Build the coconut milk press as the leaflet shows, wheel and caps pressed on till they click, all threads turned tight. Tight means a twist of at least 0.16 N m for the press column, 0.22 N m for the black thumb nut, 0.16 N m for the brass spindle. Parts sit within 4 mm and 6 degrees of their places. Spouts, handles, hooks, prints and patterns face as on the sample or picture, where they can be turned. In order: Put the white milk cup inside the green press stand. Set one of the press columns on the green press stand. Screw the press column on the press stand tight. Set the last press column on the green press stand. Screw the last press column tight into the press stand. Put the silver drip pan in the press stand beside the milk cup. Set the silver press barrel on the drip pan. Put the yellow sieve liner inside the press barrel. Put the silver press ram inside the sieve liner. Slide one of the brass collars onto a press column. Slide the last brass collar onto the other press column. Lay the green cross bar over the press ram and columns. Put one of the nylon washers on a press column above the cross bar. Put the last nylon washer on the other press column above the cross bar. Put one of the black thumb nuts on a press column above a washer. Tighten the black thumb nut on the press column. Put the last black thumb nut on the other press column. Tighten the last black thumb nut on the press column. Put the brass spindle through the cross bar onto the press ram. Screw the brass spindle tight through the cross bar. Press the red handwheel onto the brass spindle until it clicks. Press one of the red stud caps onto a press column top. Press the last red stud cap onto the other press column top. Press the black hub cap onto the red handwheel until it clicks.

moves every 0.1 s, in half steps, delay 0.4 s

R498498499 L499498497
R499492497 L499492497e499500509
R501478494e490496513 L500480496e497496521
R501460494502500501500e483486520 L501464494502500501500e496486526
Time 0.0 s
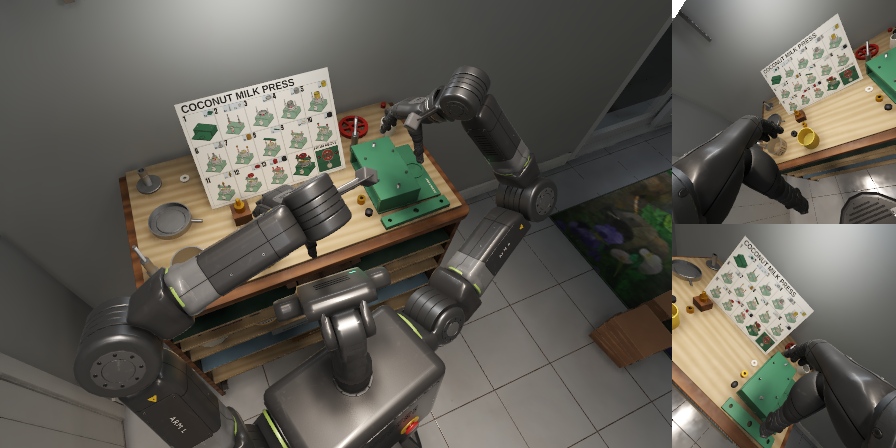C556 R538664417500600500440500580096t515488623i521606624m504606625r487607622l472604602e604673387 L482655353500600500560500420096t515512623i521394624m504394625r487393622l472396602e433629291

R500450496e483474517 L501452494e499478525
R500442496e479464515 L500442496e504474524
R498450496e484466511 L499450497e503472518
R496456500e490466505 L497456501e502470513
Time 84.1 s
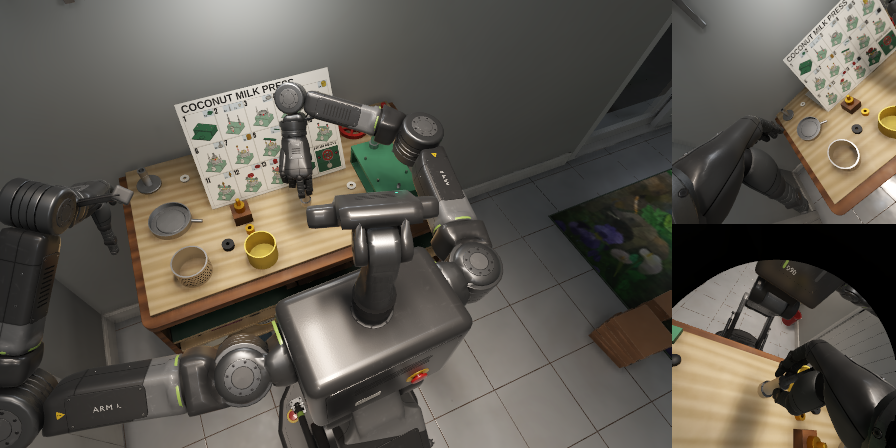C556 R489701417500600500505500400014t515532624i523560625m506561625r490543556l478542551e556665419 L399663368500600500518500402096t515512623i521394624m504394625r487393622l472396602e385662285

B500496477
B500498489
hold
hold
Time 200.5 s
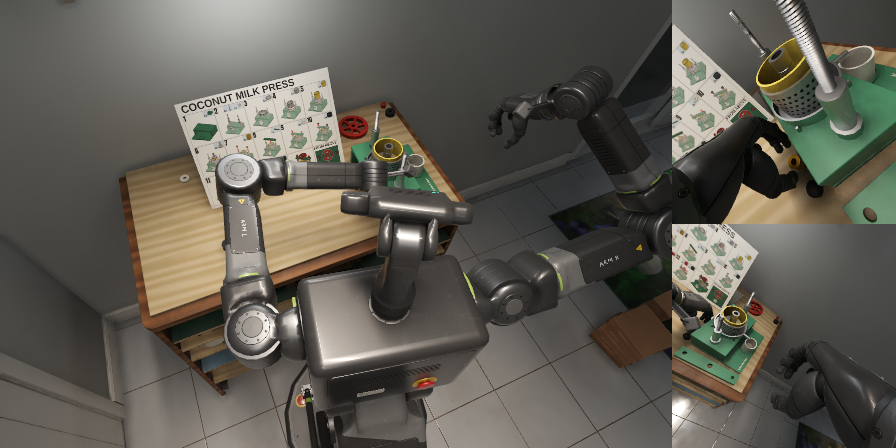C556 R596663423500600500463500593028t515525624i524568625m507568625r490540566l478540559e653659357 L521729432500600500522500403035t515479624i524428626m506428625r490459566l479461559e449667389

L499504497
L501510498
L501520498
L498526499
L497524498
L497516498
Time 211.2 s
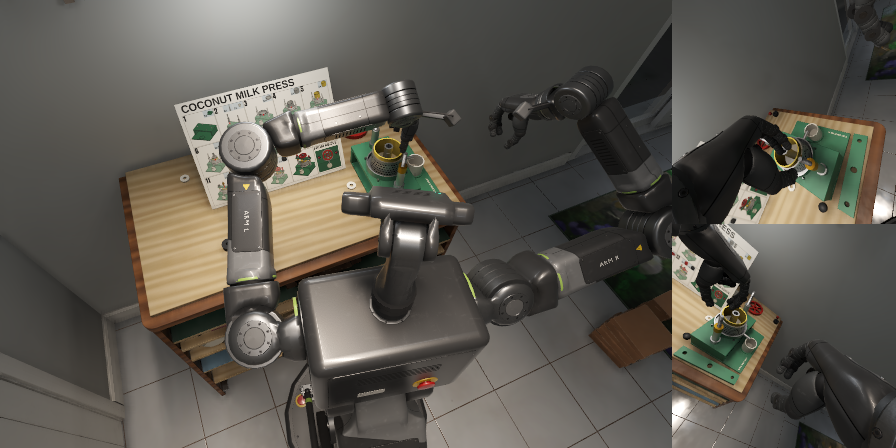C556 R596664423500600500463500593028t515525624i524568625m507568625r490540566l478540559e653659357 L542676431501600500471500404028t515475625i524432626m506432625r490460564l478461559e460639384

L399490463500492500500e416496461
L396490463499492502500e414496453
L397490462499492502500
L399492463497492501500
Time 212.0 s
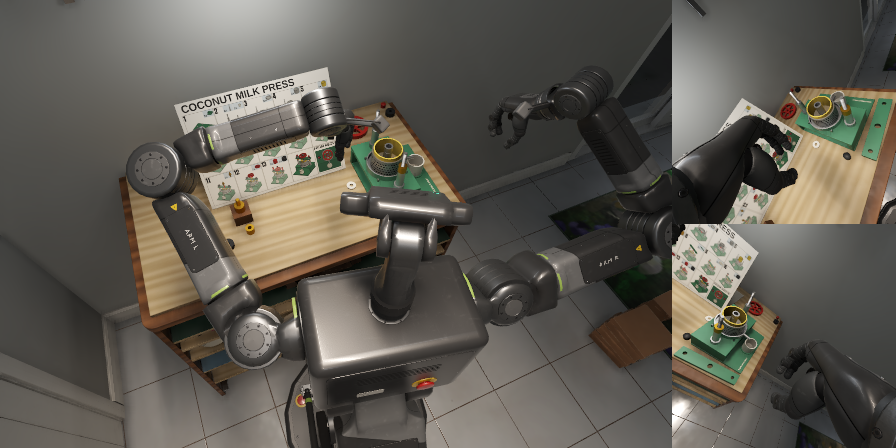C556 R596663422500600500463500593028t515525624i524568625m507568625r490540566l478540559e653659357 L502670417501600501481501402028t515475625i524432626m506432625r490460566l478461559e424638370

L397490462499492502500
L399492463499492502500
L398492464499492502500
L398492464500492500500
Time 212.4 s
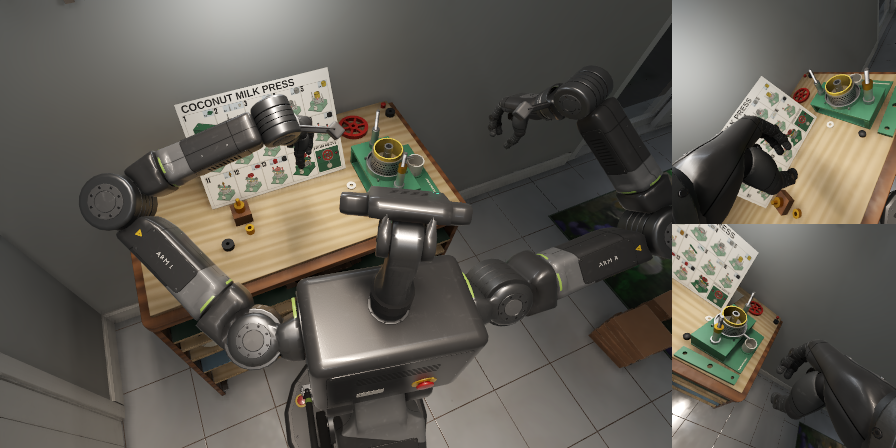C556 R596663423500600500463500593028t515525624i524568625m507568625r490540566l478540559e653659357 L480668409501600501488501401028t515475625i524432626m506432625r490460566l478461559e408641356

L396490463500492500500
L398492464497492501500e470530421
L400492465499492502500e476528420
L398490464499492502500
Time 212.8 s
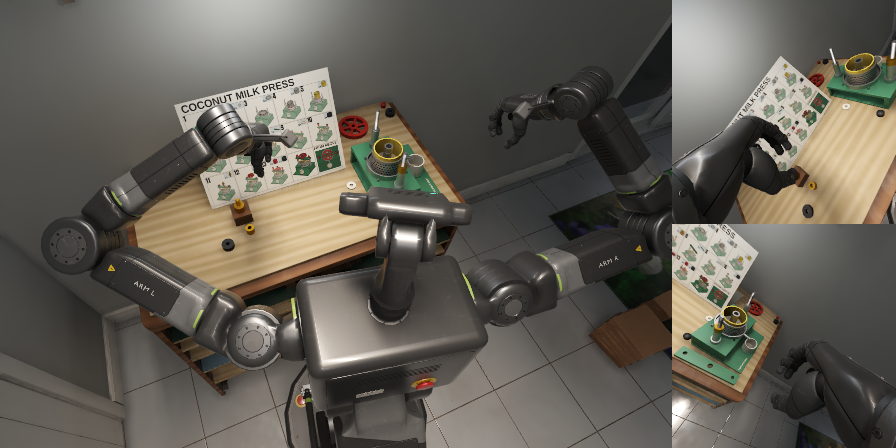C556 R596663422500600500463500593028t515525624i524568625m507568625r490540566l478540559e653659357 L455667401501600501495501400028t515475625i524432626m506432625r490460566l478461559e393650335

L402490465
L409492469500498500500
L420494473500498500500
L443496482
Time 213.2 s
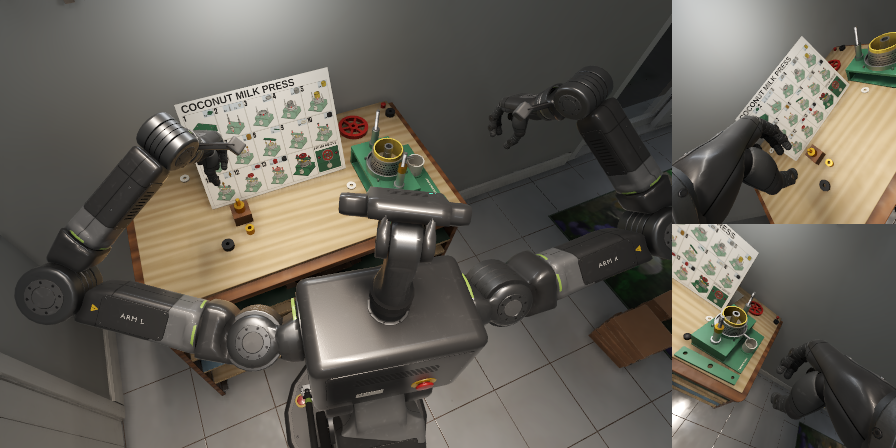C556 R596663422500600500463500593028t515525624i524568625m507568625r490540566l478540559e653659357 L436665394500600501500501400028t515475625i524432626m506432625r490460566l478461559e388655322

L467496489
L486498496
hold
hold
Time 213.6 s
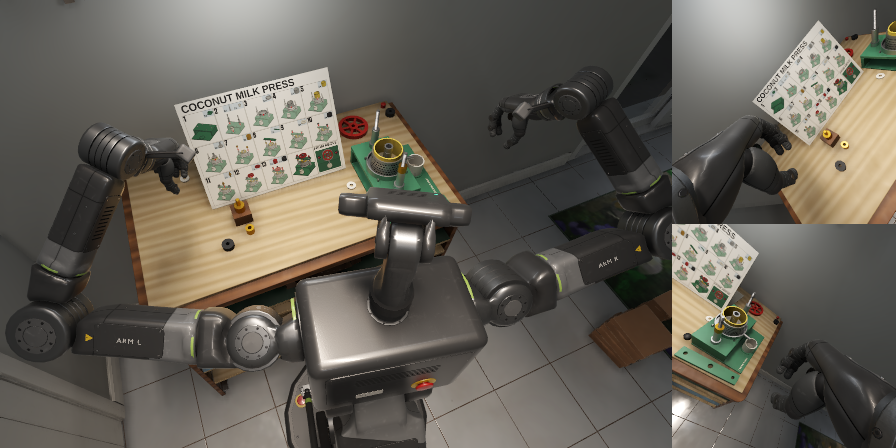C556 R596663422500600500463500593028t515525624i524568625m507568625r490540566l478540559e653659357 L416664387501600500502500400028t515475625i524432626m506432625r490460566l478461559e386663308

hold
hold
hold
L501500503
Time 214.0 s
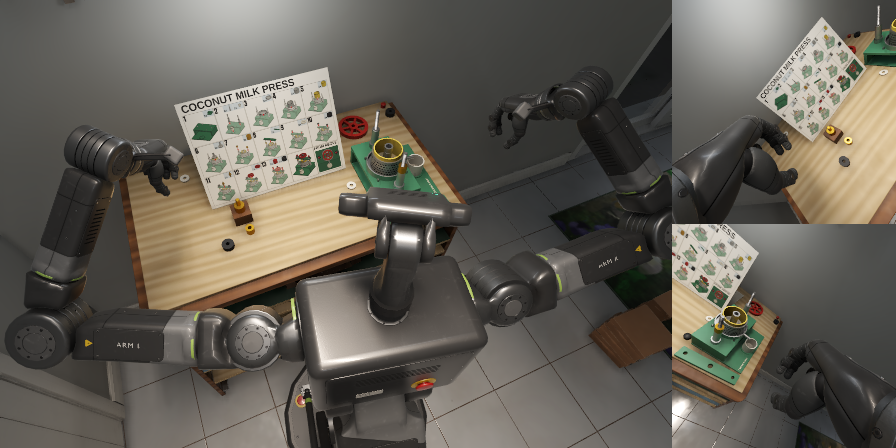C556 R596663422500600500463500593028t515525624i524568625m507568625r490540566l478540559e653659357 L414663386500600500502500400028t515475625i524432626m506432625r490460566l478461559e386663307

hold
L501500503
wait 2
B500501500
B499507500
B496519500
B493533500
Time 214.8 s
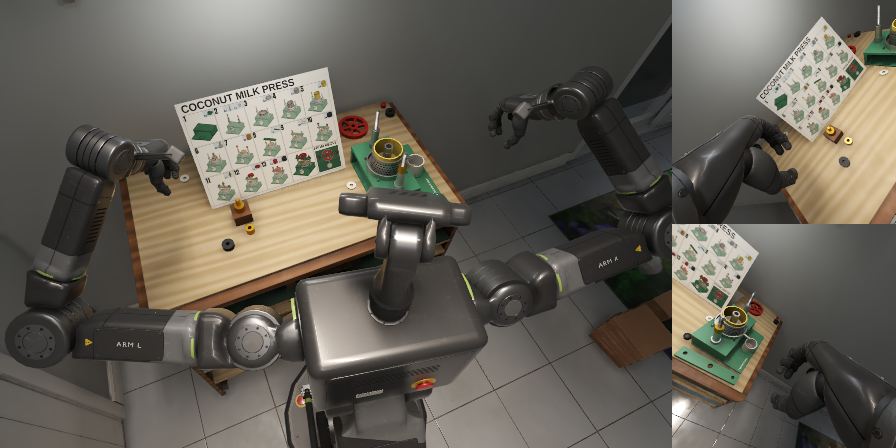C556 R596663422500600500463500593028t515525624i524568625m507568625r490540566l478540559e653659357 L414664387500600500502500400028t515475625i524432626m506432625r490460566l478461559e386663308

B491544499
B490552499
B490555500
B490555500
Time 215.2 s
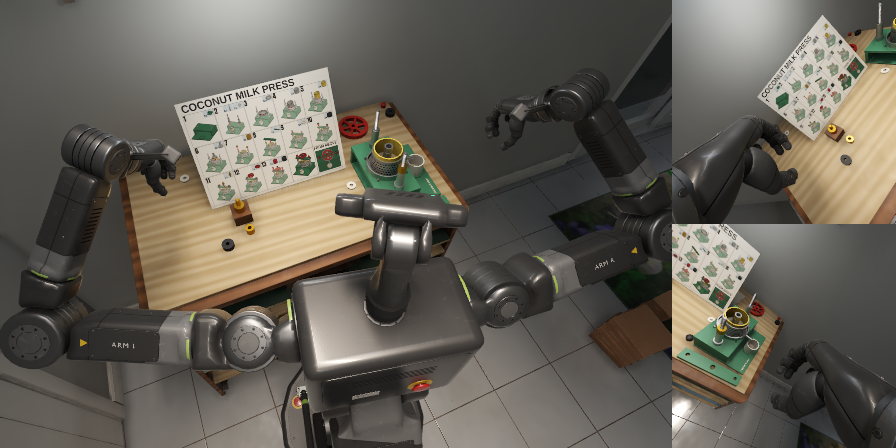C556 R590664420499600499464500593028t515525624i524568625m507568625r490540566l478540559e646659354 L409663385500600500502500400028t515475625i524432626m506432625r490460566l478461559e379663305

R507502504500502500500 B490549499
R507502504 B492540499
B494530500
B497518500
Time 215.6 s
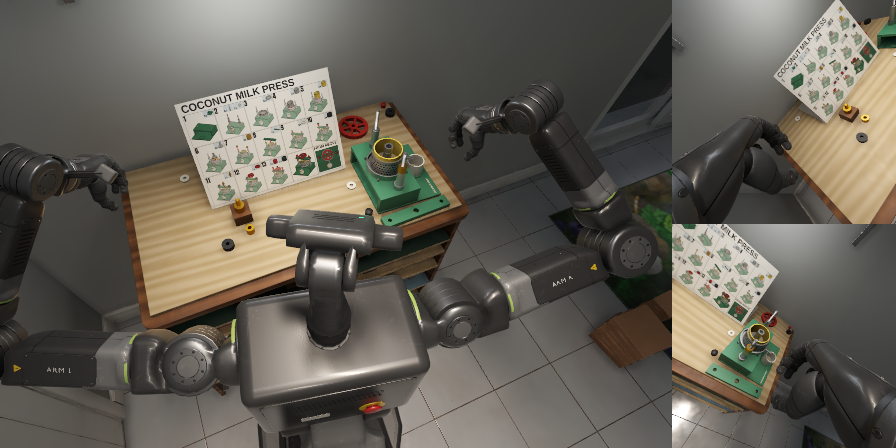C556 R566663410500600500464500593028t515525624i524568625m507568625r490540566l478540559e624659345 L384664374501600500502500400028t515475625i524432626m506432625r490460566l478461559e357663296

hold
hold
hold
hold
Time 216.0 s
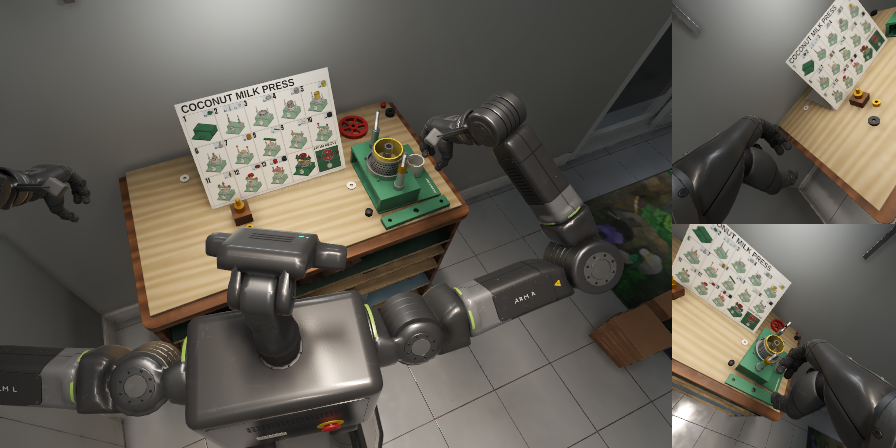C556 R553663404501600500464500593028t515525624i524568625m507568625r490540566l478540559e612659340 L372664369501600500502500400028t515475625i524432626m506432625r490460566l478461559e345663292

hold
hold
hold
hold
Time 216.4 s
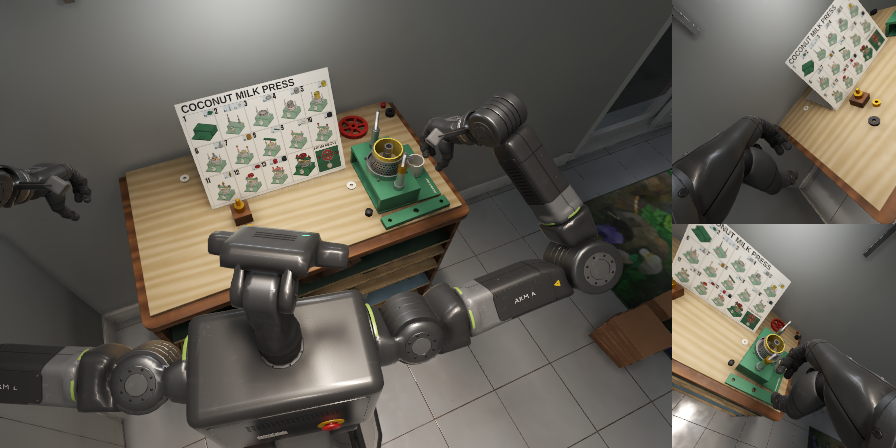C556 R555664405500600500465500594028t515525624i524568625m507568625r490540566l478540559e611659339 L374663370500600500501500400028t515475625i524432626m506432625r490460566l478460559e344663291

hold
R492506502t500498500i500503500m500502500
R477512500t500496500i500504500m500504500
R453524500500504500500
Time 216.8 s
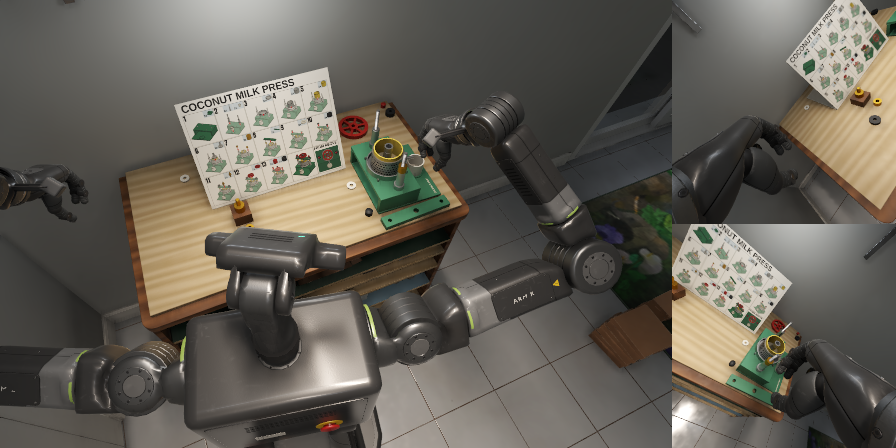C556 R554663405500600500464500593028t515525624i524568625m507568625r490540566l478540559e611659340 L372664370500600500502500400028t515475625i524432626m506432625r490460566l478461559e344663291

R434534500500510500500
R418544500500518500500
R410550502500526500500
R404554501500534500500e457440551
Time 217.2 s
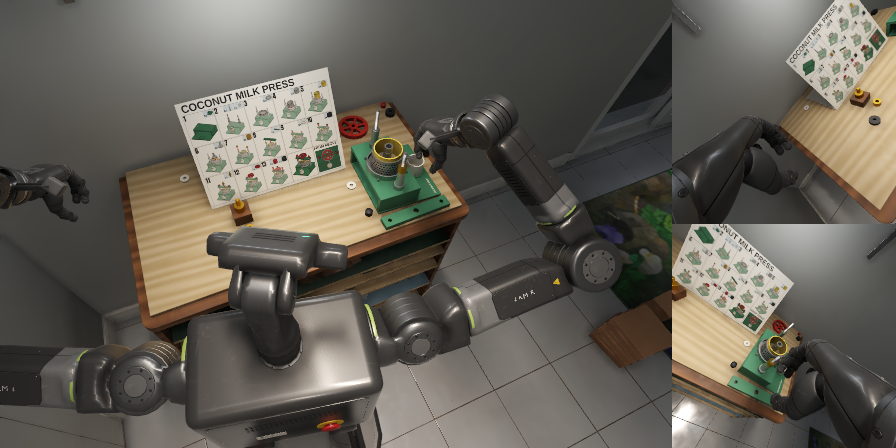C556 R550665405500600500465500594033t515523624i524571625m507571625r490540566l478540559e611658340 L373664370500600500502500400028t515475625i524432626m506432625r490460566l478461559e344663291

R404552501499538502500e441430560
R407550500501540503500e422428568
R407552500500542500500
R407552500500542500500
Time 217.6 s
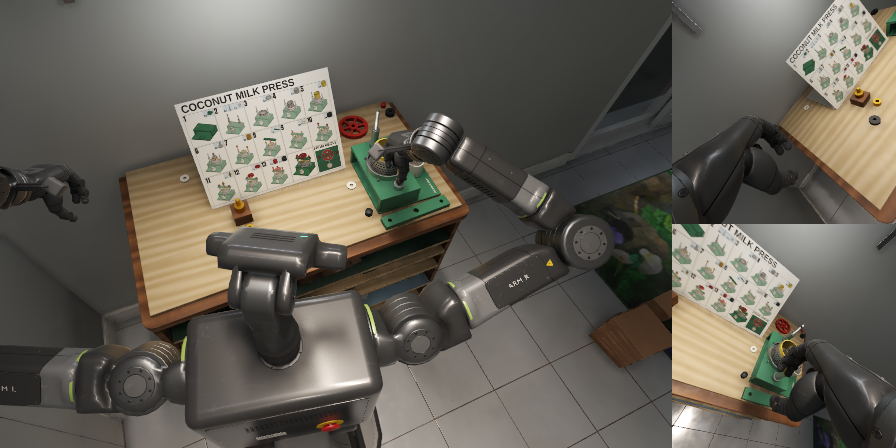C556 R533675405501600500480500598036t515521624i524572625m507572625r490540566l478540559e607652347 L373664370500600500502500400028t515475625i524432626m506432625r490460566l478461559e344663291

R407552500501542503500
R407550500501542503500
R407550500502542501500e356476561
R407552500502542501500e354488550
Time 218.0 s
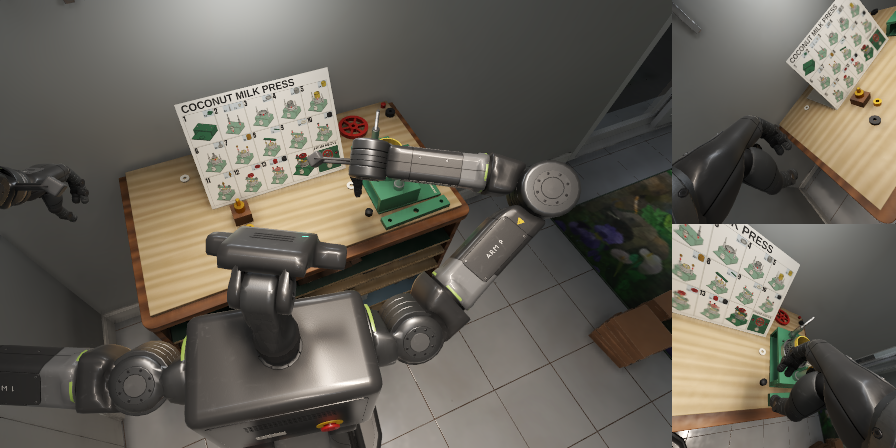C556 R512687405501600500510500600036t515521624i524572625m507572625r490540566l478540559e590637362 L372664370500600500502500400028t515475625i524432626m506432625r490460566l478461559e344663291

R408552498499542502500e354506541
R409550499499542502500e362520532
R409550499502542501500e367532523
R409552499502540501500e371542513
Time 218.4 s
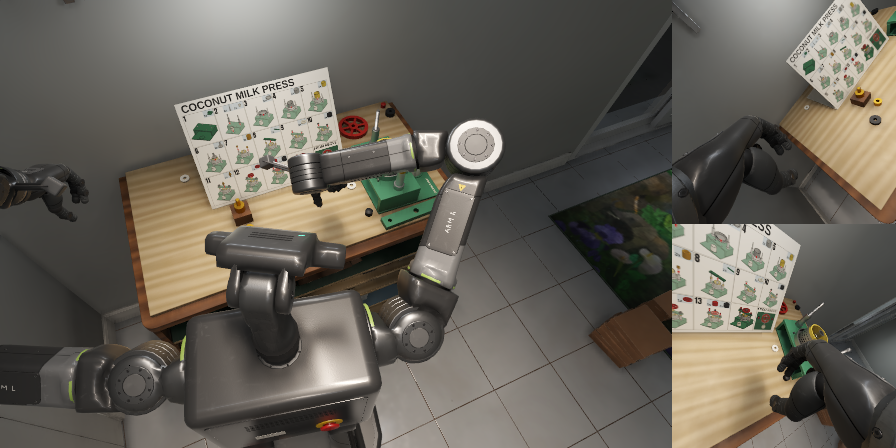C556 R488700405501600500544500590036t515521624i524572625m507572625r490540566l478540559e553629380 L372664370500600500502500400028t515475625i524432626m506432625r490460566l478461559e344663291

R409552499500538500500e378552506
R409550499502534501500e391576507
R412550499501526503500e409598508
R421550499501518503500e421604504
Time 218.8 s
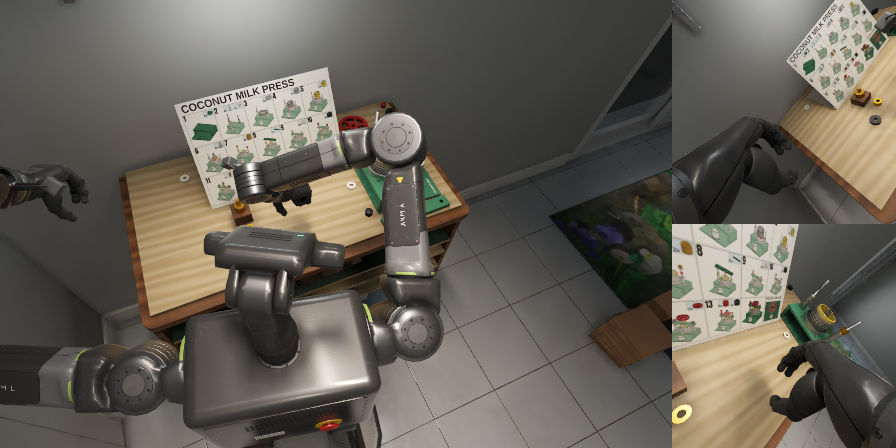C556 R468711405500600500570500572036t515521624i524572625m507572625r490540566l478540559e524635386 L372664370500600500502500400028t515475625i524432626m506432625r490460566l478461559e344663291

R436546499502510501500e434588493
R461534500e460560492
R482522499e477538496
R496510500
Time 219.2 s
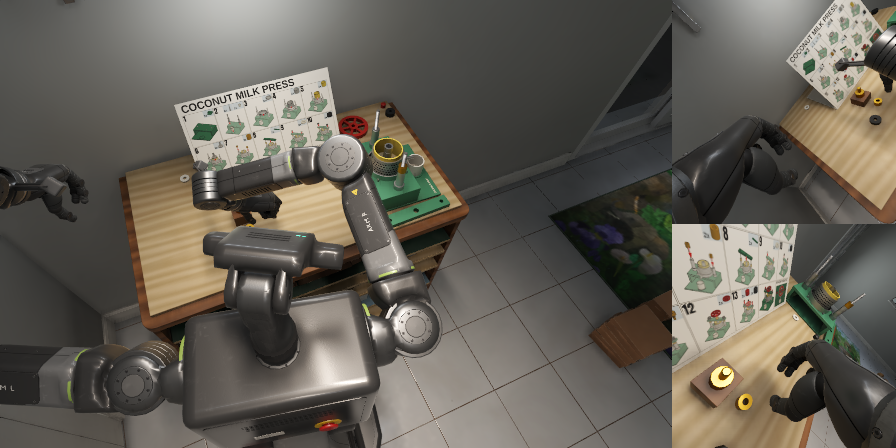C556 R448723405500600500583500556036t515521624i524572625m507572625r490540566l478540559e503655387 L372664370500600500502500400028t515475625i524432626m506432625r490460566l478461559e344663291

hold
hold
hold
hold
